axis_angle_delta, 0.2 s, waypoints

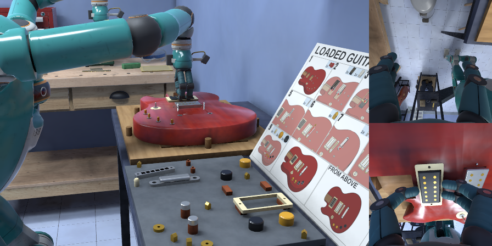R 556 66 910, 0 -2 -100, 0 -100 2, 40, tips 0 -29 130, 12 28 131, -12 28 131. L 341 417 1026, 1 0 -100, 0 -100 0, 126, tips 0 75 145, 12 -74 147, -12 -74 147. Base. Camera 287 -1158 1209, 21 93 -29, 98 -22 0

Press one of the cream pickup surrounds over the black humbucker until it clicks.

right position: 0.0 0.0 0.0; rotation: -0.81 0.59 -0.08 0.1; gripper: 4.7; thumb: 0.0 -0.4 0.0; index: 0.0 0.4 0.0; middle: 0.0 0.4 0.0
left position: 0.0 0.0 0.0
base: 0.0 0.0 0.0
